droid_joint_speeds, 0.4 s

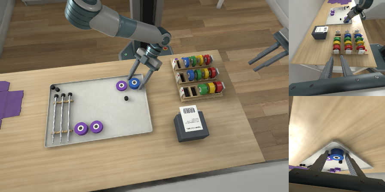R joints 99 19 -124 117 -115 97 -24, 583 -211 22, 38 -55 -74, 83 56 0, 69. L joints 92 57 -91 79 -51 71 -67, 682 314 166, 9 -66 -74, -99 -12 0, 28. Torso joints 655. Base. Camera 1021 -265 786, -42 10 -90, 20 98 2

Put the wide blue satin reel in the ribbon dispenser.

[0.00, -0.01, 0.00, -0.01, 0.01, 0.00, -0.01, 0.65, 0.00, 0.00, 0.00, 0.00, 0.00, 0.00, 0.00, 0.78, 0.000, 0.000, 0.000, 0.000]
